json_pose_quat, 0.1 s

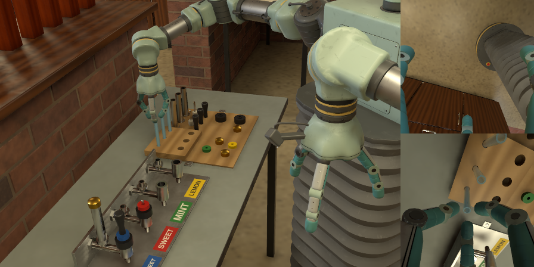R 361 -602 129, -1 0 -100, -54 84 0, 24, tips 0 -21 147, 17 10 147, -17 10 147. L 399 213 354, 0 0 -100, 0 -100 0, 142, tips 0 82 147, 71 -41 147, -71 -41 147. Base. Camera 862 665 849, -40 -76 -51, -87 50 -6
{"right": {"position": [0.361, -0.602, 0.129], "rotation": [0.003, 0.279, -0.960, 0.000], "gripper": 0.024, "thumb": [0.000, -0.021, 0.147], "index": [0.017, 0.010, 0.147], "middle": [-0.017, 0.010, 0.147]}, "left": {"position": [0.399, 0.213, 0.354], "rotation": [0.000, 1.000, 0.001, -0.001], "gripper": 0.142, "thumb": [0.000, 0.082, 0.147], "index": [0.071, -0.041, 0.147], "middle": [-0.071, -0.041, 0.147]}, "base": [0.000, 0.000, 0.000]}

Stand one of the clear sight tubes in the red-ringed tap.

{"right": {"position": [0.361, -0.601, 0.123], "gripper": 0.025, "index": [0.017, 0.010, 0.146], "middle": [-0.017, 0.010, 0.146]}}
